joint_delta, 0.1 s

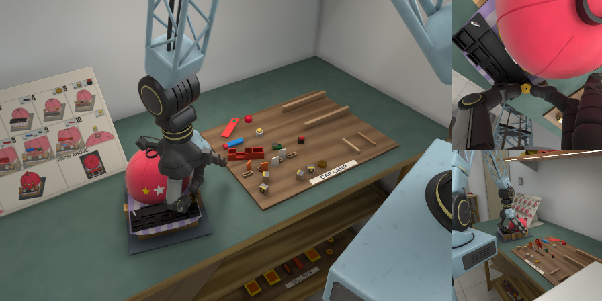R joints -32 33 -15 126 19 24 70, 542 172 67, 0 -1 -100, 38 -92 1, 14, tips 0 -22 158, 30 120 162, 0 16 160, -30 121 161. Torso joints 553. Camera 77 481 656, 56 -52 -64, -71 -70 -6

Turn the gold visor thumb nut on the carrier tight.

R510497508504503496489486t500506498i500500499m500493497r500499501
